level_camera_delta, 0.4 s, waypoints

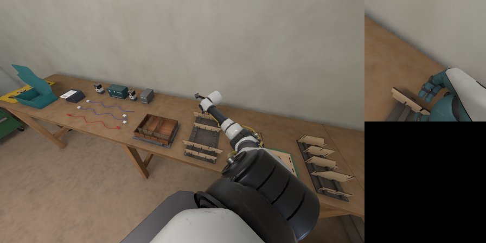R 157 611 692, -19 98 3, 21 1 98, 25, tips 15 27 125, 24 67 126, 6 67 125, -10 40 66, -21 39 59. Base. Head -42 46. Camera 704, 0 73 69, 100 0 0

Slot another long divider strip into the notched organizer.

R521517507502512501501t500499499i501502500m500500500r500500500l500500500 B500500500 E500500
